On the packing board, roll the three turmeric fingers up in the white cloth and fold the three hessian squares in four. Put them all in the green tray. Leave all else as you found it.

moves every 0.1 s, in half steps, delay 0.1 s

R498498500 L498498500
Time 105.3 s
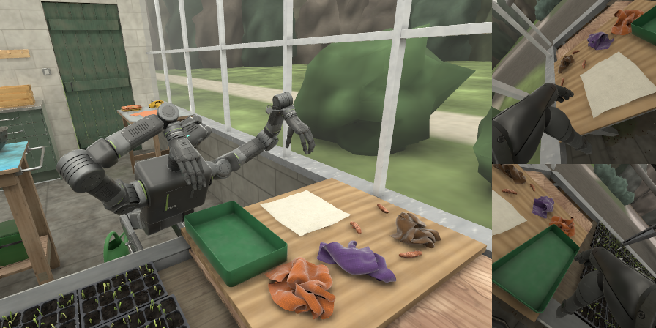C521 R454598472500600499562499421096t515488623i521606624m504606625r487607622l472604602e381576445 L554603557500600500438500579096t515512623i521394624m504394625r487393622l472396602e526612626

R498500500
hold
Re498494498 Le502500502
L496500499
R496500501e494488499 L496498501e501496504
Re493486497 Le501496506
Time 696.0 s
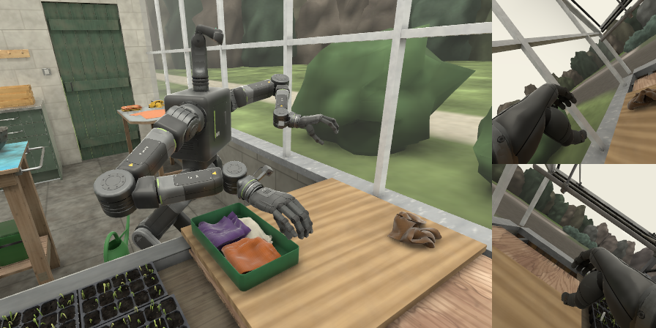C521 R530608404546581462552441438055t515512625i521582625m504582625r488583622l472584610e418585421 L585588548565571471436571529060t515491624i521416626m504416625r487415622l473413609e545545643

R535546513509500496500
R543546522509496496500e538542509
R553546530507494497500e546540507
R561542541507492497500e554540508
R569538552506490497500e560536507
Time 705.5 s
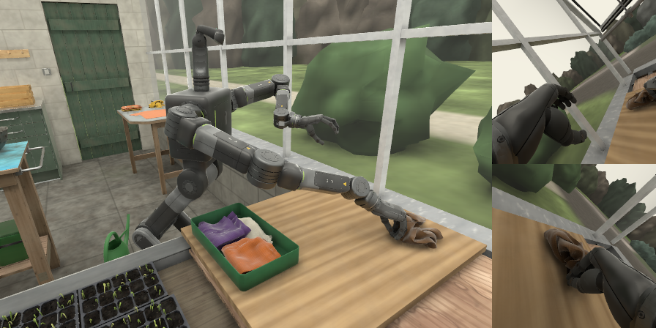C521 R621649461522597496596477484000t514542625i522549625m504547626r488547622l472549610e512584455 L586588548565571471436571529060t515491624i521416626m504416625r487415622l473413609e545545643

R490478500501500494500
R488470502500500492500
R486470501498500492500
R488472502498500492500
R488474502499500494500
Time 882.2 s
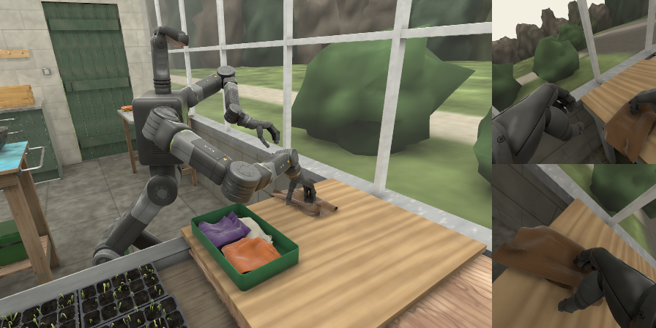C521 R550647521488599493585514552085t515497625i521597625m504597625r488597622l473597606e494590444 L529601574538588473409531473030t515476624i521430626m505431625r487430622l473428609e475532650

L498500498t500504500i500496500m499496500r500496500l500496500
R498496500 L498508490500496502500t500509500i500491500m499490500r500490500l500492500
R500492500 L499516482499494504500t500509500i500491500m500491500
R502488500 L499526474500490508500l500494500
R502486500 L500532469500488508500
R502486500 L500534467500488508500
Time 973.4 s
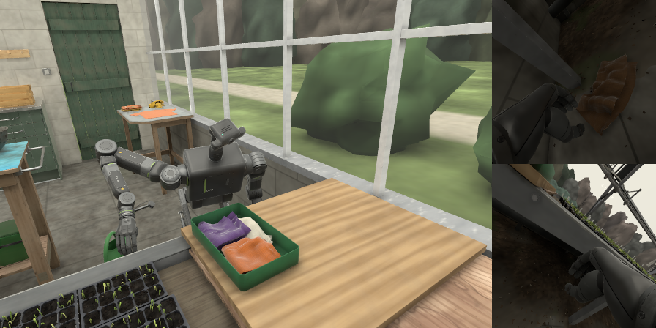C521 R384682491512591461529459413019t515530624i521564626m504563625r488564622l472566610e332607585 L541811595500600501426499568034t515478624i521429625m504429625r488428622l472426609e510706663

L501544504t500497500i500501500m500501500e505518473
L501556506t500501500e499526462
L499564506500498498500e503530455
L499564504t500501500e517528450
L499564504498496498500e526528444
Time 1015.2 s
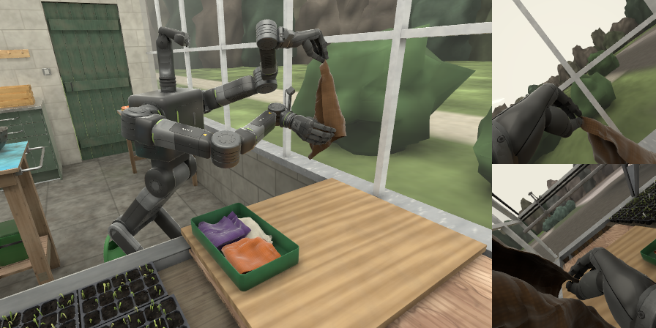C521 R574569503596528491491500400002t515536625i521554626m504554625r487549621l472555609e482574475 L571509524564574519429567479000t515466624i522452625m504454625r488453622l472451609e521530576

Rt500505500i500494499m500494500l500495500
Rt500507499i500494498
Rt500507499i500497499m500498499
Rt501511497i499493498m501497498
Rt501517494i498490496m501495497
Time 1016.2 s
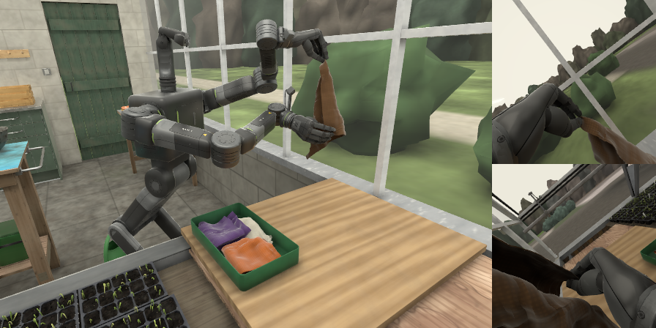C521 R574569503596528491491500400000t515538625i522551626m503548626r488547622l472549609e482574475 L571509524564574519429567479000t515466624i522452625m504454625r488453622l472451609e521530577

Ri498487495
hold
hold
hold
hold
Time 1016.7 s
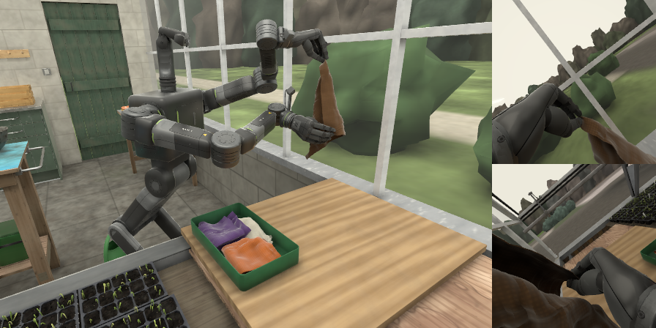C521 R574569503596528491491500400000t515539625i521551626m504548626r488547622l472549609e482574475 L571509524564574519429567479000t515466624i522452625m504454625r488453622l472451609e521530577

hold
hold
hold
hold
hold
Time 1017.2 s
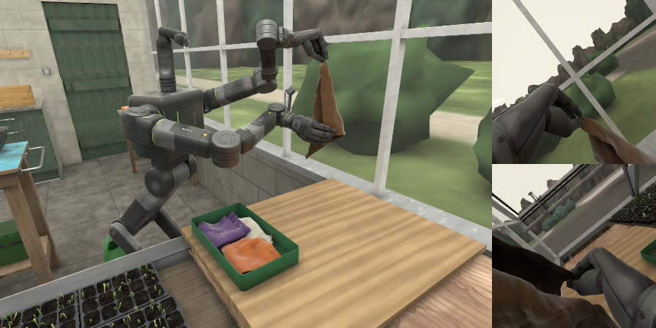C521 R574569503596528491491500400000t515539625i521551626m504548626r488547622l472549609e482574475 L571509524564574519429567479000t515466624i522452625m504454625r488453622l472451609e521530576

hold
R498496498496496501500 L492500500e495472517
R496496499493494503500 L490506502e492452534
R495492497489490504500 L488510511498500500500e495458536
R495492495487486505500 L486516511e498474529
R495494495485486505500 L483518509498502502500e497478527
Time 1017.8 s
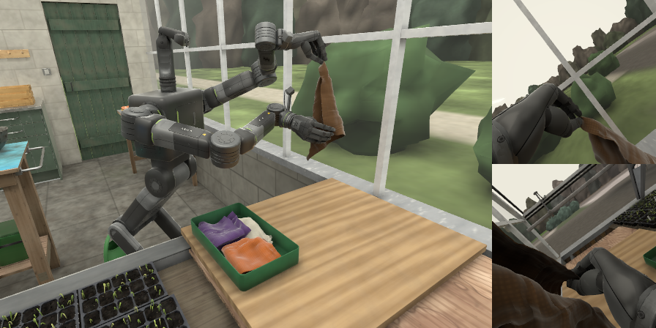C521 R574569503595530495496494400000t515539625i521551626m504548626r488547622l472549609e481573471 L569511525564574518429567478000t515466624i522452625m504454625r488453622l472451609e520522584

R497492494485486505500 L485518509e495478527
R497490496485486505500 L484514511498502502500e495478525
R495492495485486505500 L484514513e496484523
R495490497485484505500 L482512514498500502500e496484521
R497492496485484505500 L482514514498500502500e494484522
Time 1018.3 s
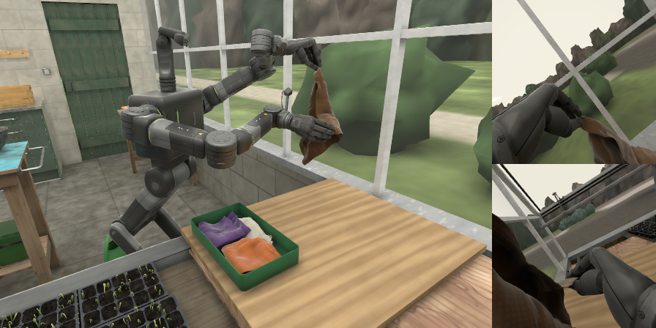C521 R573568502594534503510479403000t515539625i521551626m504548626r488547622l472549609e478570464 L565516528563575517428566478000t515466624i522452625m504454625r488453622l472451609e519517591

R497490494485486505500 L482510514e494484522
R495492497483486505500 L483510516498500502500e494486522
R495490497485486505500 L481508516496502503500e494484522
R495494497485486505500 L481508516e494486524
R497490496485486505500 L481508516e494488520
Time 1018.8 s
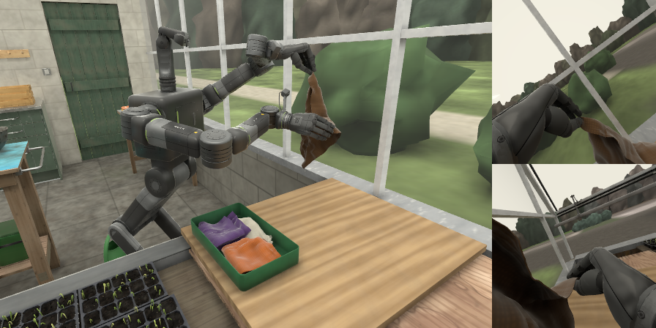C521 R573566501591540510525466409000t515539625i521551626m504548626r488547622l472549609e475567457 L561520532562577515426564478000t515466624i522452625m504454625r488453622l472451609e517513597

R497492494485486505500 L483510516498500502500e494490520
R497492494485484505500 L483512516e494490520
R497490496485484505500 L481512516498500502500e494490520
R495490497485486505500 L481514516e496492519
R495492497485486505500 L483512516498502500500e495492517
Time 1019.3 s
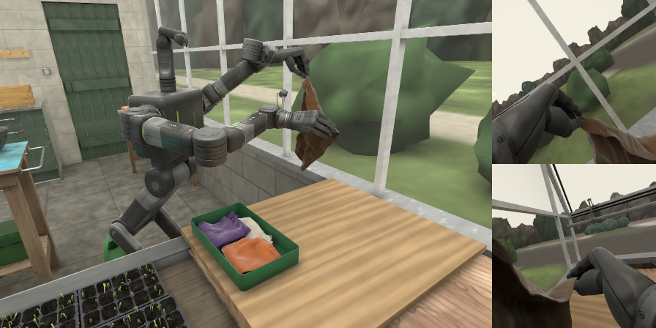C521 R573565500587546516539455420000t514539625i521551626m504549626r488547622l472549609e472563451 L557523536561578513425563477000t515466624i522452625m504454625r488453622l472451609e515510602

R496490499485486505500 L483514516498502502500e496494519
R497490496485486505500 L483516516498500502500e497496517
R497492496485486505500 L483518516498500502500e497496515
R497492496485486505500 L482516514e497496515
R496492499485486507500 L482518512498500502500e496496513
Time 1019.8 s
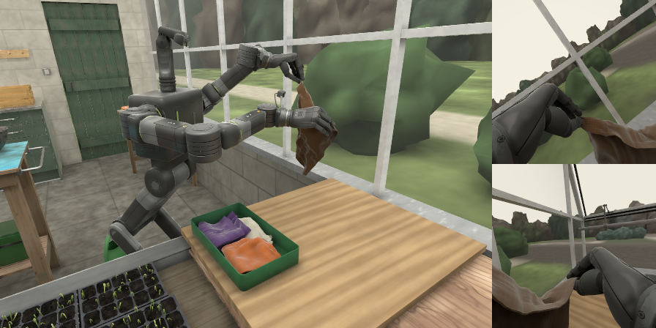C521 R572563500583553520551446433000t514539625i521551626m504549626r488547622l472549609e469558446 L552528540560579511424561477000t515466624i522452625m504454625r488453622l472451609e514508607

R497490496485486505500 L484518511e498498513
R497490496485484505500 L484520511498502500500e500502512
R497492496485484505500 L484520511498502500500e500502512
R495490497485486505500 L486520511498500502500e500500508
R495490497485486505500 L485520509498500502500e499500506
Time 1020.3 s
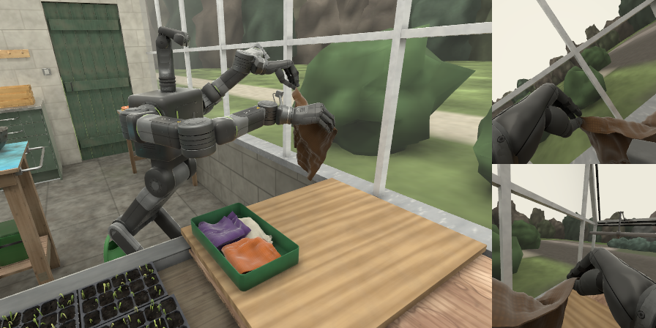C521 R572562499577560522562440450000t514539625i521551626m504549626r488547622l472549609e465553442 L549534543560580509424560477000t515466624i522452625m504454625r488453622l472451609e514508610

R498490498485486505500 L485520507e497498507
R498492498485486505500 L485520507498502502500e495496507
R497490496485486505500 L487520507e495494507
R495490497485486505500 L487520507498500502500e496494503
R496492499485486505500 L487520505e496494501
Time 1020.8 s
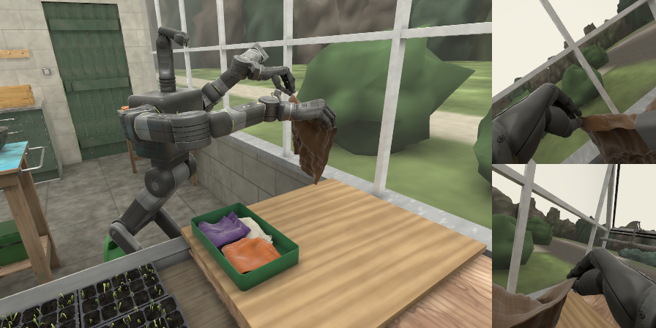C521 R571560498571567522570437467000t514539625i521551626m503549626r488547622l472549609e462547440 L545541545558581508422558477000t515466624i522452625m504454625r488453622l472451609e513507612

R498492498485486507500 L487520505498500500500e496494501
R498492498485486507500 L489520504498502500500e496494501
R498488498483484505500 L489520504498502502500e496494501
R496492499483484505500t503521492 L489520506498500502500e494494501
R496492499485486505500 L487520507498500502500e494494501
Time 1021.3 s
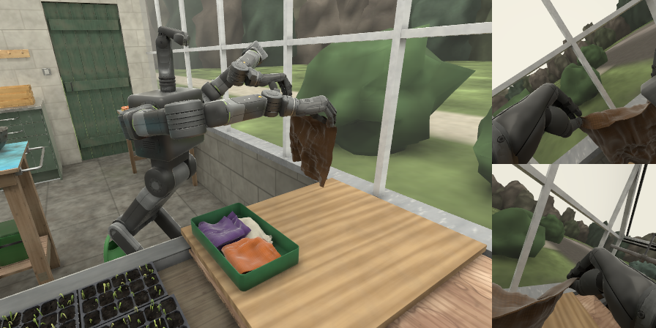C521 R571559498564574521577437488000t514539625i521551626m503549626r488547622l472549609e460538440 L543547546557582506421557476000t515466624i522452625m504454625r488453622l472451609e511505612

R498490498485486505500 L487518507e496494501
R498490498485486505500 L487516507498502500500e494492501
R496492499485486505500 L487518507e494492501
R496492501485486505500 L487518507498500502500e494492499
R498490500485486505500 L487518507498500502500e494492499
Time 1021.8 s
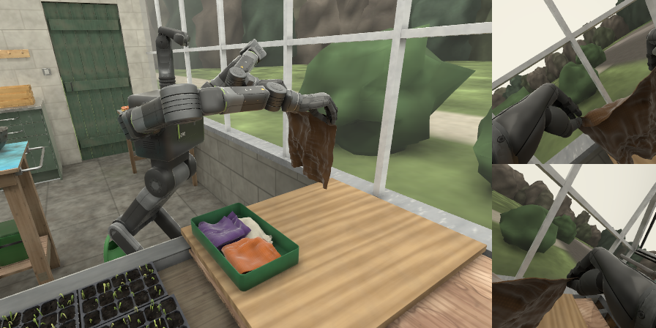C521 R570558497557580517580441507000t514539625i521550626m503549626r488547622l472549609e458529442 L540553547557582504421556476000t515466624i522452625m504454625r488453622l472451609e510503612

R498490498485486505500 L487516509e494492499
R496492499489490504500 L489514508498502500500e492490502
R496492501493494503500 L491508506e490490500
R498496500496496501500
hold
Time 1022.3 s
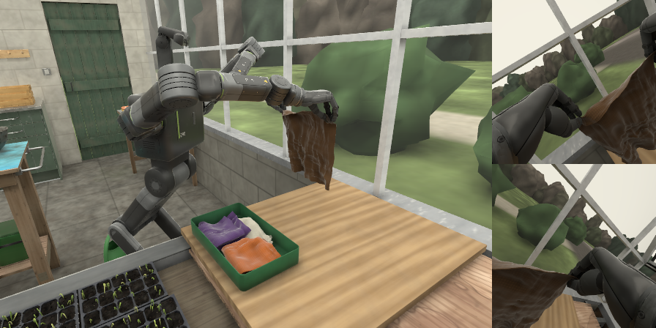C521 R570556497553584514581446521000t514539625i521550626m503549626r488547622l472549609e457520446 L537556549556583502420555476000t515466624i522452625m504454625r488453622l472451609e508501612

hold
hold
hold
hold
L498498500
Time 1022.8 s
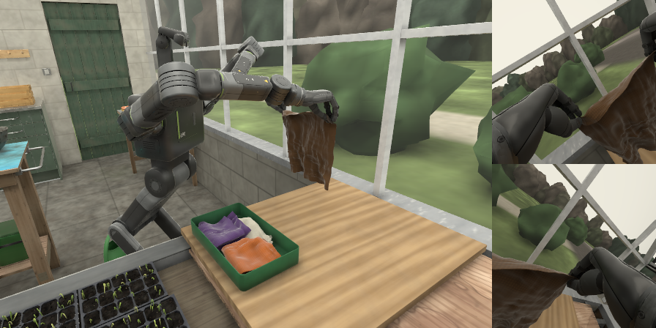C521 R570557496553584514581445521000t514539625i521550626m503549626r488547622l472549609e457520446 L537556549556583502420555476000t515466624i522452625m504454625r488453622l472451609e508501612

hold
hold
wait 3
R496498501
R495498497 L497498496 B500500502
R495498493500502500500 L497498494500502500500 B500499504
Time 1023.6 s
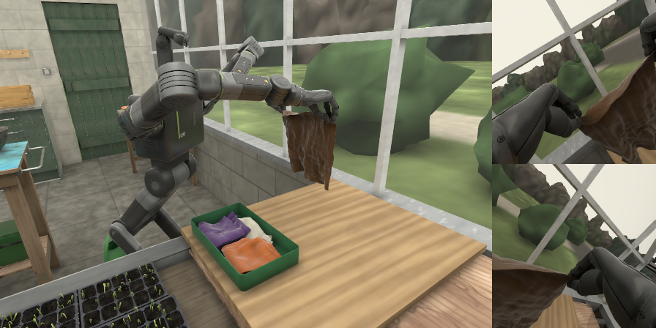C521 R570557496553584514581445521000t514539625i521550626m503549626r488547622l472549609e457521445 L537556549556583502420555476000t515466624i522452625m504454625r488453622l472451609e508501612

R494498489500504500500 L498498492 B500499506
R491498487 L498498490500502500500 B500499508
R491496485500504500500 L498498488500504500500 B500498509
R489496484500504500500 L498498488500506500500 B500498511
R488498480500504500500 L497496484500506500500 B500498513
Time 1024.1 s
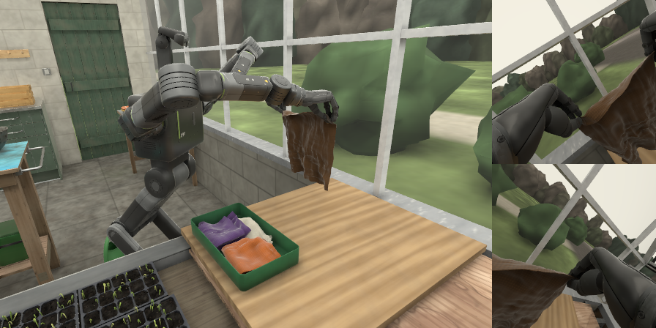C521 R570557496553584514581445521000t514539625i521550626m503549626r488547622l472549609e458521443 L537557549556583502420555476000t515466624i522452625m504454625r488453622l472451609e506501612

R487498476498506500500e486496491 L499498482500506500500 B500497514
R487498474498506500500e484494489 L499498482500506500500 B500497515
R484496472500506500500 L498498480500506500500 B500497516
R484498471500508500500 L498498478500508500500 B501497518
R484500469500508500500 L500498478500508500500 B501496520
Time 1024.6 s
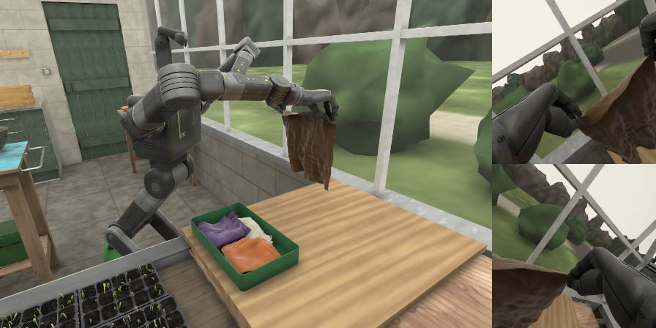C521 R569556496553584513581446521000t514539625i521550626m503549626r488547622l472549609e460521440 L537556548555583503420554476000t515466624i522452625m504454625r488453622l472451609e503501613

R485498466500508500500 L499498476498508498500 B500496520
R483498465500510500500 L499498474498510498500 B500496521
R479496463500510500500 L497496474500510500500e497496486 B500496522
R481498463500508500500 L497498474500508500500 B500496522
R482498461500508500500 L499498472500510500500 B500496523
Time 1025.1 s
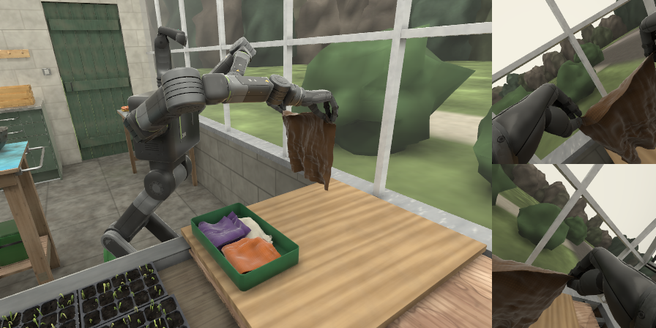C521 R570556496553584514581445521000t514539625i521550626m503549626r488547622l472549609e463523435 L537556548556583502420555476000t515466624i522452625m504454625r488453622l472451609e497501614

R480498461500510500500e476498482 L500498469500510500500 B500495523
R481498463500510500500 L501498471500510500500 B500495524
R480498461498510500500 L499498472500510500500 B501495524
R480498459498510502500 L497498472500510500500 B501496524
R480498461500510500500 L499498472500510500500 B500496524
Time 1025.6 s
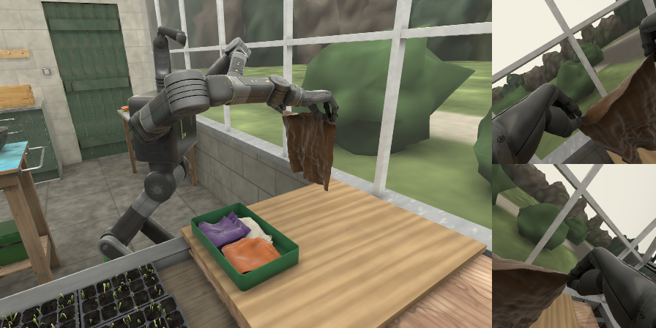C521 R570557495553584513581446521000t514539625i521550626m503549626r488547622l472549609e466524430 L537556548556583502419554477000t515466624i522452625m504454625r488453622l472451609e492502615

R481498463500510500500 L499498472498510500500 B500496524
R479496463500510500500 L497498474498510498500 B500495523
R481496463500508500500 L497498474500510498500e501498485 B500495522
R483498465500508500500 L499498474500510500500e499496484 B500496522
R483498467498508500500 L499498474500508500500 B501496522
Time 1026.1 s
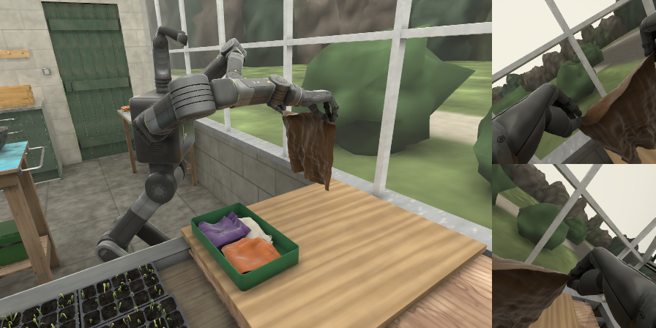C521 R569556495553584514581445521000t514539625i521550626m503549626r488547622l472549609e470526426 L537556547556583502420555477000t515466624i522452625m504454625r488453622l472451609e487502615

R484498469498510500500 L500498478500508500500 B501496521
R484498471500508500500e476502482 L500498480500508500500 B500496520
R484498471500508500500 L498498480500508500500 B500497518
R482496473500506500500 L494496481500508500500 B500497517
R485496476500506500500 L497498482498506500500 B500497516
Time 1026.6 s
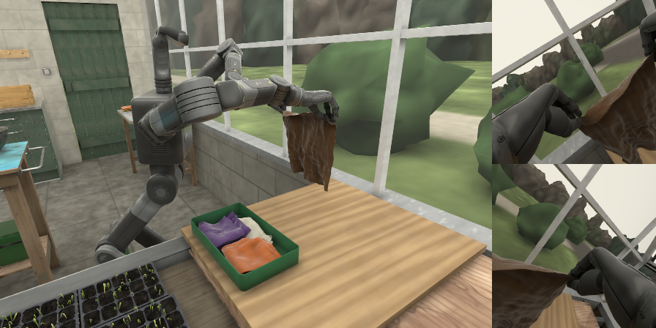C521 R569557495553584514581445521000t514539625i521550626m503549626r488547622l472549609e473528423 L537556548556583502419554477000t515466624i522452625m504454625r488453622l472451609e483502615

R488498478500506500500 L499498484498506498500 B500497515
R488498480500506500500 L499498486500506498500 B500498513
R491496483 L498498488500504500500 B500498512
R491496487498504500500 L498498490500504500500 B500498510
R492498489 L498498492500504500500 B500498508
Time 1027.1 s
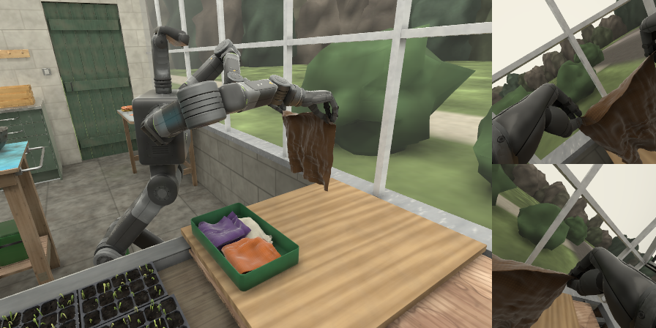C521 R569556495553584513581446521000t514539625i521550626m503549626r488547622l472549609e475530421 L537556548556583502420555476000t515466624i522452625m504454625r488453622l472451609e480503615

R492498491500502500500 L499498494 B500499506
R495498493500502500500 L497498496500502500500 B500499505
R495496497 B500499503
hold
hold
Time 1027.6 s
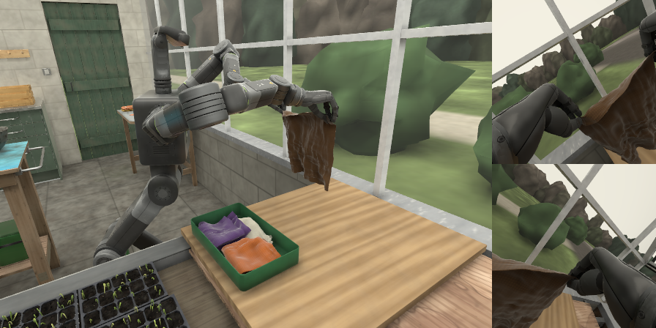C521 R569556495553584513581446521000t514539625i521550626m503549626r488547622l472549609e476530420 L537557548556583502419554477000t515466624i522452625m504454625r488453622l472451609e479503615

hold
hold
hold
hold
R489500498500498500500 L489500498
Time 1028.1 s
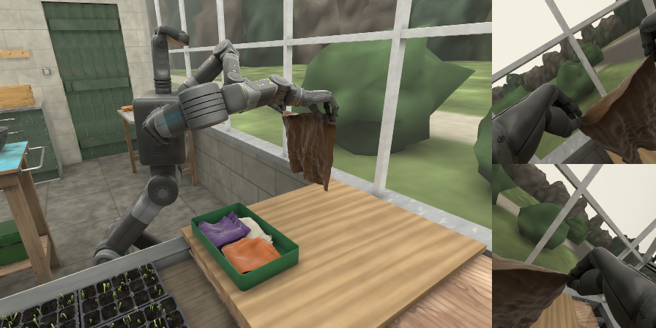C521 R569556495553584513581446521000t514539625i521550626m503549626r488547622l472549609e476530420 L537557548556583502419554476000t515466624i522452625m504454625r488453622l472451609e479503615

R478504492 L478504492500498500500
R467508486498496502500 L467508486498496502500
R460510483498494502500 L458512482498494502500
R458512482498492502500 L455514480498494502500
R457514480499492504500 L455514480499496504500e501494463
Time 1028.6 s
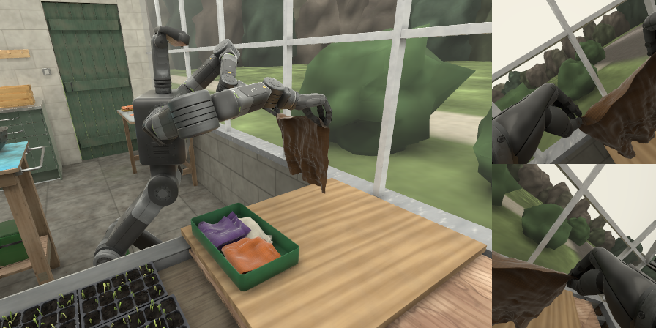C521 R561559491551585515581447525000t514539625i521550626m503549626r488547622l472549609e469535414 L529560543554584503420553473000t515466624i522452625m504454625r488453622l472451609e481503608

R458514482499494504500 L458514482499496504500e499492464
R458512484498494502500 L458512484498494502500
R458512484498492502500 L456512482498494502500
R458514482499492504500 L456514482499494504500
R459512479499494504500 L458514482
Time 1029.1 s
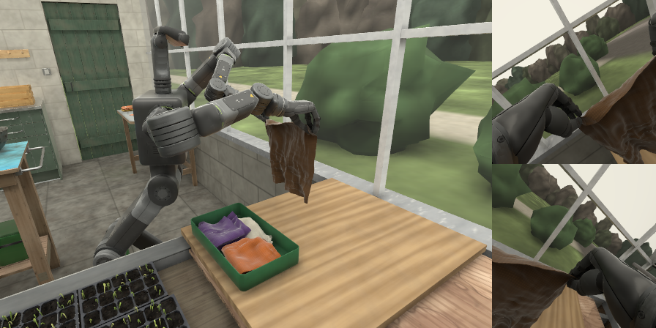C521 R550564485547586517581450531000t514539625i521550626m503549626r488547622l472549609e458543408 L517564538551586505420550468000t515466624i522452625m504454625r488453622l472451609e481502598

R459512479499494504500 L458514482501496504500e510512459
R458514482498492502500 L458516482499494504500
R460516483498492502500 L460516481499494504500
R466518484501494504500 L464518485498494502500
R471520487499496504500 L469522488498496502500
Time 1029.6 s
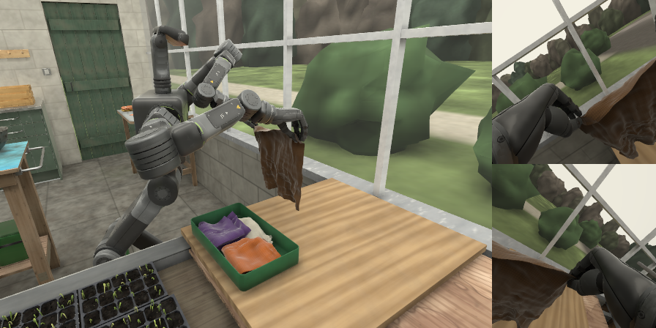C521 R539568479544588519580452536000t514539625i521550626m503549626r488547622l472549609e447553404 L506568532549587507420548464000t515466624i522452625m504454625r488453622l472451609e483505587

R480522494 L478524492499498504500
R489524498498498502500 L489524498
R496526501499498504500 L498524502498500502500
R500524502 L500524502498500502500e517526493
R505524505498500502500 L505526503498500502500
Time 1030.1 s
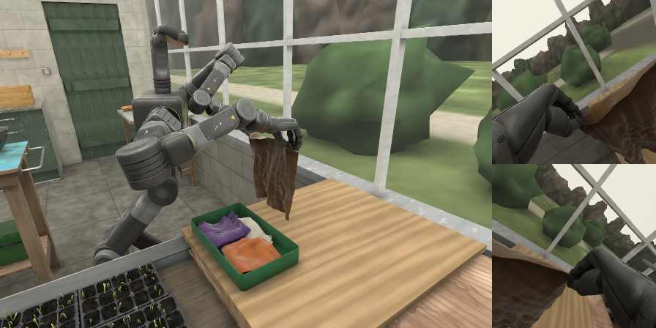C521 R536575478541589519581455538000t514539625i521550626m503549626r488547622l472549609e443556403 L503575531547588506419545463000t515466624i522452625m504454625r488453622l472451609e486509583

R509526506498500502500 L509526506498500502500
R517526513498500502500 L517524513498500502500e521530512
R524526518498502502500 L524526518498500502500e529544523
R533524522498500502500 L531526523498500502500e531548533
R537524523498500502500 L536524526498500502500e528546537
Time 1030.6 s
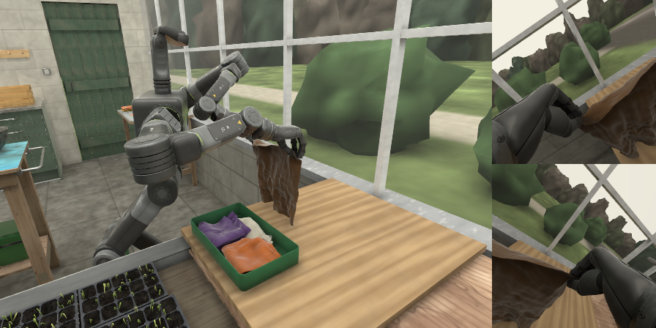C521 R541583481539590518582457538000t514539625i521550626m503549626r488547622l472549609e450552405 L508583534545589505418543462000t515466624i522452625m504454625r488453622l472451609e492519588

R537522523498500502500 L538522525498500502500e524546538
R535522524 L538522525e522548541
R535520524498500502500 L535522524498500502500
R538522525 L535522524
R538522525498502502500 L538524525498500502500
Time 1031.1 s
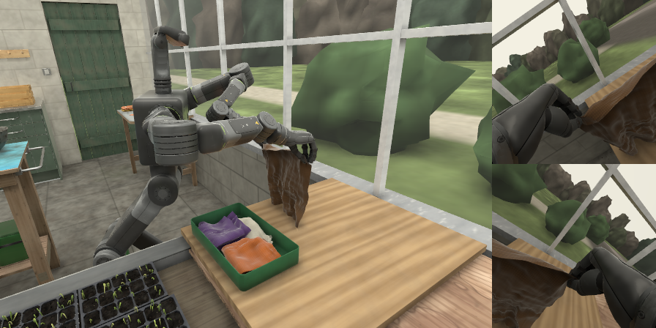C521 R552589487537591517583459539000t514539625i521550626m503549626r488547622l472549609e463546410 L518589540542590504417541462000t515466624i522452625m504454625r488453622l472451609e497529599

R540524525498502502500 L540526527498500502500
R540526527498500502500 L540526527498500502500
R540528527498500502500 L540528527499500504500
R540526525498500502500e549490531 L538528527499500504500e499514527
R538526525499500504500 L538526527496500503500e499512525
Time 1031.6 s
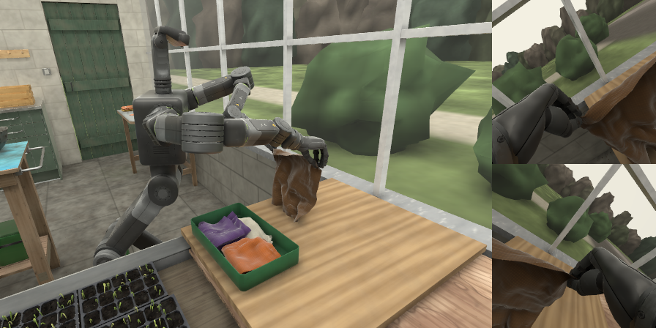C521 R563598494534593516584463539000t514539625i521550626m503549626r488547622l472549609e477543418 L530598547539592503416537461000t515466624i522452625m504454625r488453622l472451609e497533608

R538526527499500504500 L538526525496500503500e499514529
R538528527496500503500 L538528527499500504500e499514527
R538528525496500503500 L538530527499500504500
R538524525498500502500 L538526525496500503500
R538526525498500502500 L538528525496500503500
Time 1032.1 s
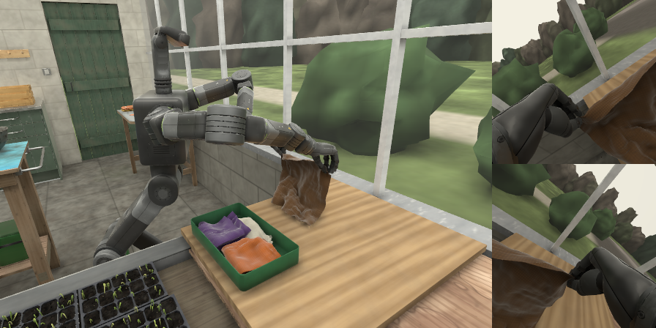C521 R574606501530594514585467540000t514539625i521550626m503549626r488547622l472549609e489543428 L541606554536593501414533460000t515466624i522452625m504454625r488453622l472451609e497537615

R538528525499500504500 L538528525498500502500
R538528525499500504500 L538528527499500504500e499516515
R538528525498500502500 L538528525497500505500e498512513
R538526525496500503500 L538528525
R538526525496500503500 L536528526498500502500
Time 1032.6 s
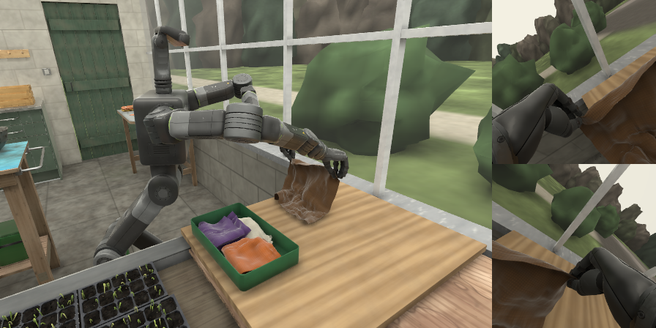C521 R584614507526596512587471541000t514539625i521550626m503549626r488547622l472549609e499545440 L552614560532595500413529460000t515466624i522452625m504454625r488453622l472451609e497542620

R535524524498502502500 L536524526497500505500
R533524522499502504500 L533522524497500505500
R532520520499500504500e525514546 L531522523
R531518523496500503500e523524542 L530520521498500502500
R530518521496500503500e520528541 L530520521499500504500
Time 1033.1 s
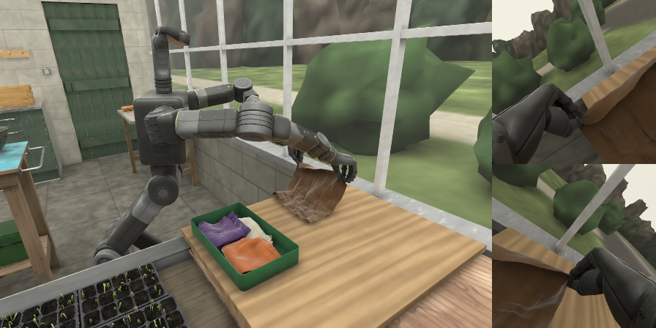C521 R594621513522597510588475541000t514539625i521550626m503549626r488547622l472549609e507549452 L561621567528596498412525459000t515466624i522452625m504454625r488453622l472451609e496547623

R530518521498500502500e521530543 L531520523499500504500
R533518522498500502500e517534544 L533518522496500503500
R530518521498500502500 L530518521496500503500
R521514516498500502500 L521514516498500502500
R512508512 L512506512
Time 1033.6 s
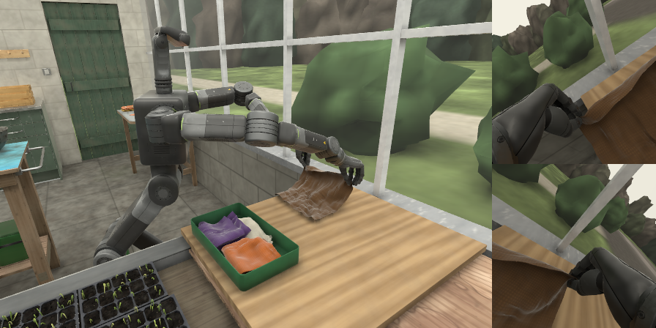C521 R603627519519598509589479541000t514539625i521550626m503549626r488547622l472549609e511557463 L570627572525597496411521459000t515466624i522452625m504454625r488453622l472451609e496551624

R505502505 L505502505
L500498502500500500500
hold
hold
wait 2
R496496503
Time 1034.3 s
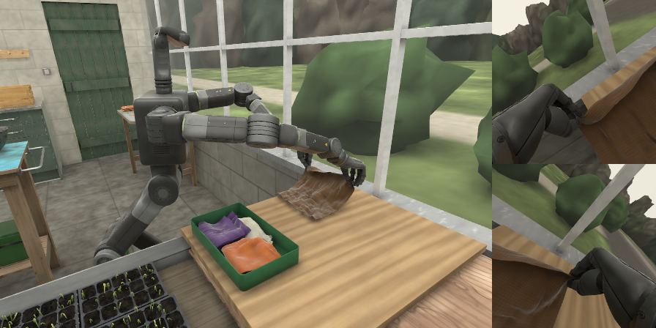C521 R604628519519598509589479541000t514539625i521550626m503549626r488547622l472549609e511558465 L571628572525597496411521459000t515466624i522452625m504454625r488453622l472451609e496552624

hold
hold
R498496500
hold
hold
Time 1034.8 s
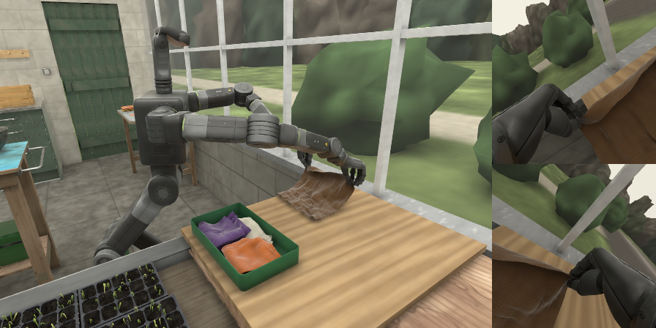C521 R604627519519598509589479541000t514539625i521550626m503549626r488547622l472549609e511558465 L570628572525597496411521459000t515466624i522452625m504454625r488453622l472451609e496552624

hold
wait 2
R491498498 L491500498502500498500e501498496
R485500495502500498500 L486502492501500496500e502496491
R477502488503500493500 L479502488503500493500
R472504483503500493500e488510460 L475502485503500493500
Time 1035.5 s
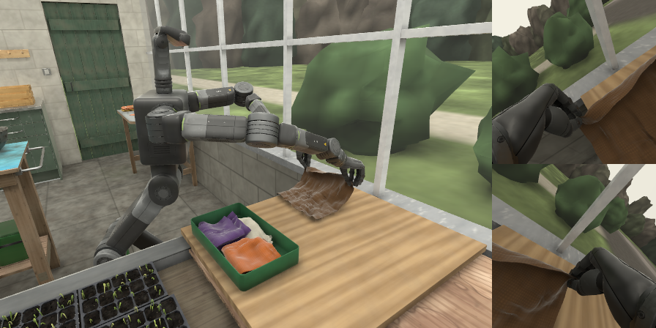C521 R602628518522597510588476541000t514539625i521550626m503549626r488547622l472549609e510556462 L568628571528596497412524459000t515466624i522452625m504454625r488453622l472451609e497551623

R471506485505500493500 L473506485503500493500
R471508485505500493500 L473506485505500493500
R471506487502500491500 L473506487504500491500
R471508485502500491500 L473508487504500491500
R471510485504500491500 L473508485502500491500
